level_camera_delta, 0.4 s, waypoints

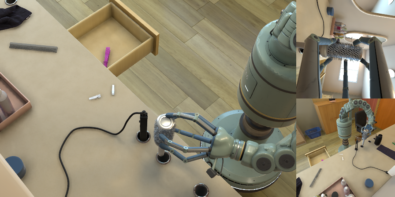R 83 1089 556, -93 4 35, 23 -70 68, 80, tips 0 -58 191, 47 -15 191, 31 43 191, -15 21 191, -52 -17 191. Camera 2222, 2 86 52, 100 -2 0

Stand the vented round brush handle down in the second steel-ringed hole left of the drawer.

R510591507501501499485t500516499i476512495m486479496r518484492l518508497
